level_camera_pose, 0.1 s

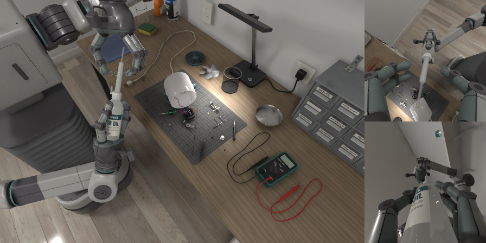R -184 428 346, 24 -76 60, 29 65 71, 27, tips 0 -20 145, 12 26 146, -12 22 147. L -165 365 397, -8 87 -49, -94 9 31, 57, tips 0 39 141, 12 -35 136, -12 -35 136. Camera 801, -3 82 57, 100 3 0
R454607336524424560529565571027t500500500i500500500m500500500 L459591349492587451406509531057t500500500i500500500m500500500

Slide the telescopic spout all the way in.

R454607336522419554531559575012t500515494m500482493 L458590347491583445405510530056t500498496
